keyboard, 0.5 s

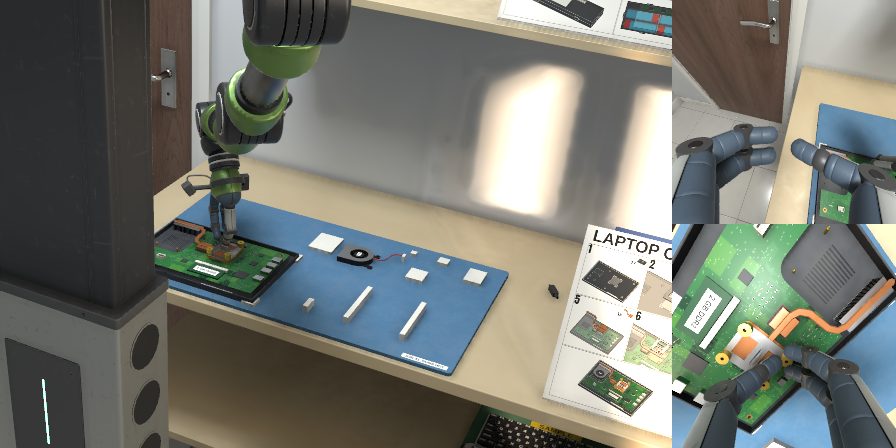R -157 956 1707, -1 100 5, -38 -5 93, 1, tips 0 -10 145, 12 9 146, -12 7 146. L -410 736 1785, 16 68 71, 97 2 -24, 12, tips 0 15 129, 12 -14 130, -12 -14 131. Base. Camera 1854, 3 47 88, 100 -7 0

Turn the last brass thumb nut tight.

R> a3 f1 w2 e61 x1
